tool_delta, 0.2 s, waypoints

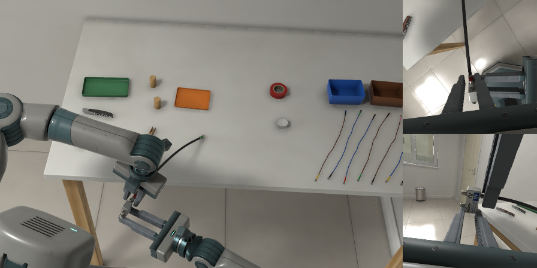R -157 1283 710, -87 8 49, 49 1 87, 24. L -141 1238 737, -21 97 11, 85 23 -47, 23. Camera 1383, 3 79 61, 100 -4 0

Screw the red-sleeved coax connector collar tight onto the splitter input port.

R500500500500500500476 L499499498532501500500
